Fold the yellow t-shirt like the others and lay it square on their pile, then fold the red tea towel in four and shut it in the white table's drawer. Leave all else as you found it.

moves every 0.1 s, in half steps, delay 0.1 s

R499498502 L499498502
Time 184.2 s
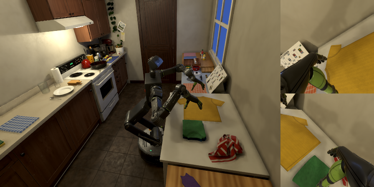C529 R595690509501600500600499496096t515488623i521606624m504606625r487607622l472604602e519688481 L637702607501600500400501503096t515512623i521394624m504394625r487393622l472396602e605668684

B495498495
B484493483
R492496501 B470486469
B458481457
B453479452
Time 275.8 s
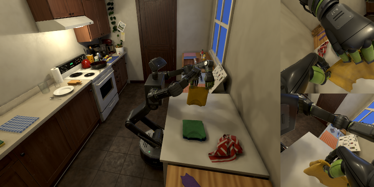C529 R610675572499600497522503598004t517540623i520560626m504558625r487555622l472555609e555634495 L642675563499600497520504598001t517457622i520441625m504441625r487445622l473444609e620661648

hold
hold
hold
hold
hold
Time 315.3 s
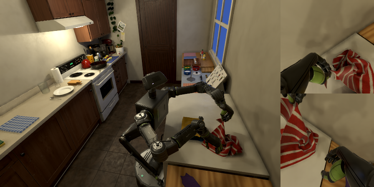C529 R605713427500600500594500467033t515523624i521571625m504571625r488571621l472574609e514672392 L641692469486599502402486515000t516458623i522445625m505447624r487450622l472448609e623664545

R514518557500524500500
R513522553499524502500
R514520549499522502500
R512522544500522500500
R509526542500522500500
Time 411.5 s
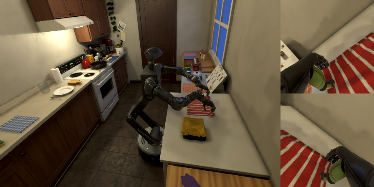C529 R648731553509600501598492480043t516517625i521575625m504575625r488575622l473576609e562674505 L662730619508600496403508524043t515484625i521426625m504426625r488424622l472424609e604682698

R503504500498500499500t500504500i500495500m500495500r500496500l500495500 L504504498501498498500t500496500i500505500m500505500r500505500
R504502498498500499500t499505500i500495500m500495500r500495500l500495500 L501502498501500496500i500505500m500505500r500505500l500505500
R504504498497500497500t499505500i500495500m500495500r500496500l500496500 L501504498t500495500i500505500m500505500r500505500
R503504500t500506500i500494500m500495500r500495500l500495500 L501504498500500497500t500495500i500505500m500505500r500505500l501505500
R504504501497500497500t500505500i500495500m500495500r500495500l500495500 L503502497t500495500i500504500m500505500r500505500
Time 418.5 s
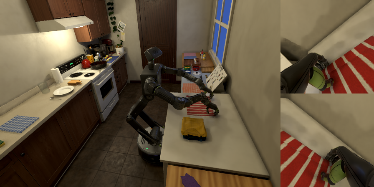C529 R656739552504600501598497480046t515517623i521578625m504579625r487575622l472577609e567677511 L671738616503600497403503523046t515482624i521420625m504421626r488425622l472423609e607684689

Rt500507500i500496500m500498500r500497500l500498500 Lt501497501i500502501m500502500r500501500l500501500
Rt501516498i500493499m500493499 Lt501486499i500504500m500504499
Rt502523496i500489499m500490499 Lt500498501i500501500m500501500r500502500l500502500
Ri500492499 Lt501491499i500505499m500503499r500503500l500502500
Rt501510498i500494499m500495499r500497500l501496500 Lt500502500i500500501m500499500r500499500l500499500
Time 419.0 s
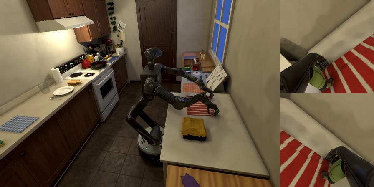C529 R656739552503600501598497480032t516527623i521572624m504577625r487573622l472576609e567677511 L671738616502600497403503523041t515479624i521424625m504422625r488425622l472424609e607684689

Rt500501501i500497500m500496500r500495500l501494500 Lt501495500i500503500m500501500r500502500l500502500
Rt499497502i500499500r500495500 Lt501490499i500504500m500502500
Rt499495502i500501501r500496500l500496500 Lt501491499
Rt499495502i500501501r500497500l500497500 Lt501495499r500502500l501502500
Rt499494502r500497500 Lt500499500m500502500r500503500l501503500
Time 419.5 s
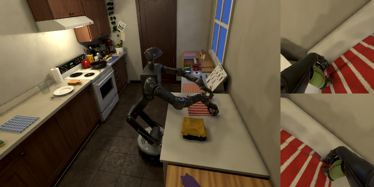C529 R656739552504600501598496480018t516536622i521567624m504571625r487568622l473570609e567677511 L671739616502600497403503523032t515473623i521428625m504424625r488428622l472426609e607684689

Rt499494502l500498500 Lt500501501
Rm500499501r500498500l500498500 Lt500502501l500502500
L497506503r500501500
Rt499495501 Lr500501500l500502500
Rr500499500l500499500 Lt500502501
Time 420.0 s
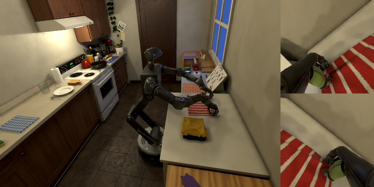C529 R656739552504600501598496480020t516533623i521567625m504570626r488564622l473566609e567677511 L671739616503600497403503523030t516473623i521429625m504426625r488431622l473430609e607684689

Lt500503501l500501500
Li500499500
Lr500501500
hold
Rt499496501
hold
L497506503502500501500t500499500i500502500m500501500
L497504503503500505500t500492498i500506499m500503500
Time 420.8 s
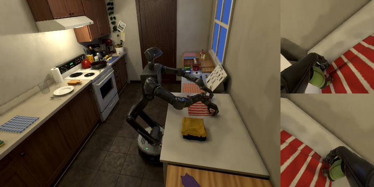C529 R656739552504600501598496480021t516532623i521567625m504570626r488564622l473566609e567677511 L671739616502600497403503523030t516473624i521428625m504426625r488433622l473430609e607684689

L499504502t501486496i500509498m500505499
L500502500500500503500t501484495i500510498m500505499l500501500
L500502500t501488497m500504500r500502500l500502500
L500500500i500505499m500503500l500503500
L500500500t500496499i500504499m500503500r500503500l500503500
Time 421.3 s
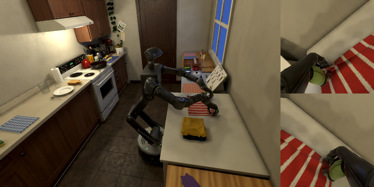C529 R656739552504600501598497480021t515532623i521567625m504570626r488564622l473566609e567677511 L672739616500600498403500523006t517456619i521439623m504433623r488433622l472432609e607683688

L502500501i500504499m500503500r500503500l500503500
L503500500t500497499r500503500l500503500
Li500504500
L500500500m500501501r500502500l500502500
L500500500t500496499i500504499m500501500r499502500
Lt500494499i500505499m500502500r499503500l500502500
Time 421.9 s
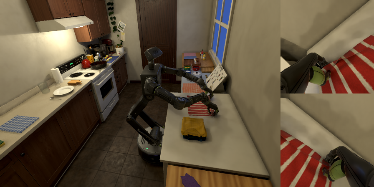C529 R656739552504600501598496480021t515532623i521567625m504570626r488564622l473566609e567677511 L673739616500600498403500523001t517456620i521441624m504437623r488438622l472436609e607683687

Lm500502500l500502500
hold
Lt500493498i499507498m500502500r500502500l500502500
Lt500494498m500502500
Lt500495498i499506498l500502500
Lr500501500
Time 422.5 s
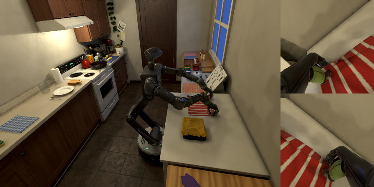C529 R656739552504600501598496480021t515532623i521567625m504570626r488564622l473566609e567677511 L673739615500600498403500523000t517455621i521441624m504440624r487442622l472440609e607683687

Lt500497499i500506499
Lt500498500i500505499
R496504499500500503500t500495501i500501500 Lt499500500i500504499m500500501
R497504500501500508500t500494502i500502501r500503500l500503500e508492506 Lt499500500r500501500l500501500
R497502500501500511500t500497501i500500501m500499499r500499500l500500499 Lt499501501
R497500500502500510500t500504499i500497499m500497499r500499500 Lt499502501i500502500m500499500
R497500500502500510500t501513497i500493499m500495499l500498500 Lt500503501i500501500
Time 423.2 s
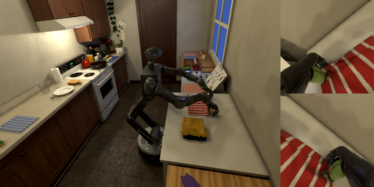C529 R656739552499600502598502480025t515528624i521568626m504569625r488564622l473566609e568675512 L673739615500600498403500523001t516457622i521442624m504440624r487443622l472441609e607683687

R500500500t501518495i500491498m500494499 Lt500503501r500501500l500501500
Rt501512497i500494499 Lt500503501i500499500m500499501
R500498500t501510497i500494498m500496499r500498500l500497500 Lt500503501
R501498498t500508497i500494498m500496499r500497500 Li500498501
R503500500t500509497i500493498m500496499l500497500 Lt500503501m500498501
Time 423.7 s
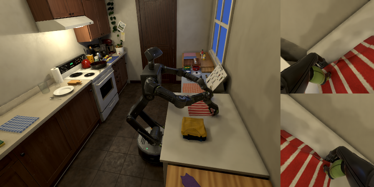C529 R656739552495600503598505480006t517542621i521561624m504564624r488562622l472564609e569675513 L673739615500600498403500523004t516460623i521442624m504440624r487444622l472442609e607683687

R503500500m500496499r500498500
R503500500 Lt500503501
Rt500509496i499494498m500496499r500498500l500499500
Ri499493498l500499500
hold
R498500499l500499500
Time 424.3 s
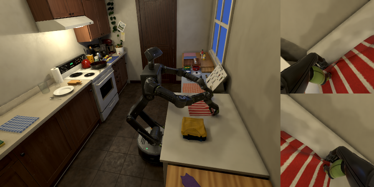C529 R657739551495600503598505480004t517542621i521559624m504562624r488559622l472560609e570675514 L673739615500600498403500523006t516462623i521442625m504439625r487444622l472442609e607683687

hold
Rt500509497
Ri500494498
Rr500499500
Rt500508497l500499500
hold
Rt500507498i500495499
hold
Rm500497500
Rt499506498r500499500
Rt499505498l500499500
Rt499504499i500496499r500499500
Rt499503499i500497499
Rt499502500m500498500r500499500
Rt499501500i500498500
Rt499500500i500499500m500499500
Rt499500500r500499500l500499500
Rt499499500
Ri499500500 L499502502
R501498498500500494500t499498500i500501500r500501500l500501500 L502500501501500498500t500504501i500498501r500499500l500498500
